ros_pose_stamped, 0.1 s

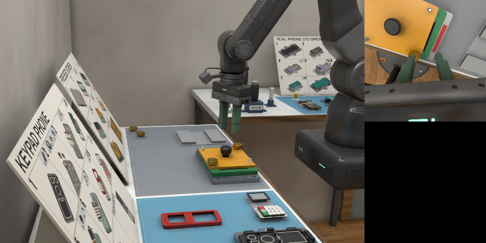R 389 -73 91, 0 0 -100, 43 -90 0, 38. Base. Camera 717 1020 424, -17 -95 -27, -99 17 2
pose: {position: {x: 0.3889, y: -0.0729, z: 0.0908}, orientation: {x: 0.976, y: 0.220, z: 0.002, w: 0.001}}
gripper: {position: 0.0378}
base: {forward: 0.0000, left: 0.0000, turn_left: 0.000}

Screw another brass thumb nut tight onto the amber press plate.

pose: {position: {x: 0.4255, y: -0.1083, z: 0.0923}, orientation: {x: 0.917, y: 0.398, z: 0.002, w: 0.001}}
base: {forward: 0.0000, left: 0.0001, turn_left: 0.000}
